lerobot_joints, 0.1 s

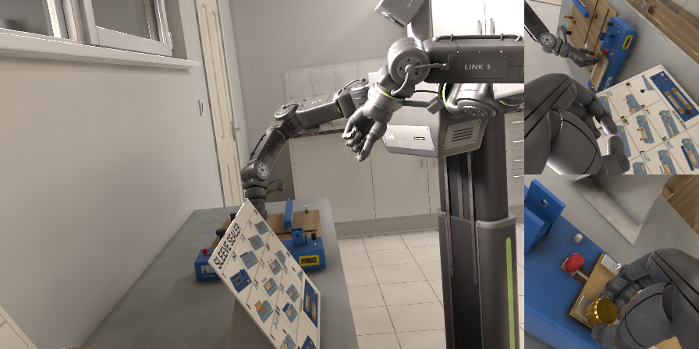R joints 71 69 -101 102 99 -31 -38, 458 -267 84, -1 -2 -100, 52 85 -2, 16, tips 11 25 104, 20 55 105, 5 52 104, -8 34 52, -17 33 47. L joints 123 76 -111 113 122 -64 -92, 471 269 368, 57 -2 -82, 34 92 21, 0, tips 15 -31 91, 16 -48 92, 6 -37 62, -8 -34 56, -18 -33 50. Torso joints 792. Base. Camera 1010 1031 535, -40 -90 -18, -90 42 -13
{"right_j1.pos": 70.8, "right_j2.pos": 69.0, "right_j3.pos": -101.4, "right_j4.pos": 102.4, "right_j5.pos": 99.4, "right_j6.pos": -31.3, "right_j7.pos": -38.0, "right_grip.pos": 20, "right_thumb_x.pos": 11.1, "right_thumb_y.pos": 25.3, "right_thumb_z.pos": 103.9, "right_index_x.pos": 19.8, "right_index_y.pos": 55.0, "right_index_z.pos": 105.0, "right_middle_x.pos": 5.4, "right_middle_y.pos": 52.4, "right_middle_z.pos": 103.8, "right_ring_x.pos": -8.1, "right_ring_y.pos": 33.9, "right_ring_z.pos": 52.0, "right_little_x.pos": -17.2, "right_little_y.pos": 32.7, "right_little_z.pos": 47.3, "left_j1.pos": 123.3, "left_j2.pos": 76.2, "left_j3.pos": -111.4, "left_j4.pos": 112.6, "left_j5.pos": 121.9, "left_j6.pos": -64.1, "left_j7.pos": -92.4, "left_grip.pos": 0, "left_thumb_x.pos": 14.8, "left_thumb_y.pos": -31.0, "left_thumb_z.pos": 90.6, "left_index_x.pos": 16.0, "left_index_y.pos": -47.6, "left_index_z.pos": 92.0, "left_middle_x.pos": 5.6, "left_middle_y.pos": -36.8, "left_middle_z.pos": 62.4, "left_ring_x.pos": -8.5, "left_ring_y.pos": -34.0, "left_ring_z.pos": 55.5, "left_little_x.pos": -18.3, "left_little_y.pos": -33.2, "left_little_z.pos": 50.2, "t1.pos": 792.0, "forward.pos": 0.0, "left.pos": 0.0, "turn_left.pos": 0.0}

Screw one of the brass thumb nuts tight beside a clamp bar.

{"right_j1.pos": 64.6, "right_j2.pos": 71.7, "right_j3.pos": -96.9, "right_j4.pos": 111.9, "right_j5.pos": 55.9, "right_j6.pos": -29.5, "right_j7.pos": 21.1, "right_grip.pos": 1, "right_thumb_x.pos": 15.1, "right_thumb_y.pos": 38.9, "right_thumb_z.pos": 99.9, "right_index_x.pos": 18.6, "right_index_y.pos": 47.6, "right_index_z.pos": 103.1, "right_middle_x.pos": 5.2, "right_middle_y.pos": 48.3, "right_middle_z.pos": 102.2, "right_ring_x.pos": -8.1, "right_ring_y.pos": 33.9, "right_ring_z.pos": 50.0, "right_little_x.pos": -17.2, "right_little_y.pos": 32.7, "right_little_z.pos": 45.4, "left_j1.pos": 123.3, "left_j2.pos": 76.2, "left_j3.pos": -111.4, "left_j4.pos": 112.6, "left_j5.pos": 121.8, "left_j6.pos": -64.1, "left_j7.pos": -92.4, "left_grip.pos": 0, "left_thumb_x.pos": 14.8, "left_thumb_y.pos": -31.1, "left_thumb_z.pos": 90.7, "left_index_x.pos": 16.0, "left_index_y.pos": -47.7, "left_index_z.pos": 92.1, "left_middle_x.pos": 5.5, "left_middle_y.pos": -36.8, "left_middle_z.pos": 62.5, "left_ring_x.pos": -8.5, "left_ring_y.pos": -34.0, "left_ring_z.pos": 55.6, "left_little_x.pos": -18.2, "left_little_y.pos": -33.2, "left_little_z.pos": 50.2, "t1.pos": 792.2, "forward.pos": 0.0, "left.pos": 0.0, "turn_left.pos": 0.0}
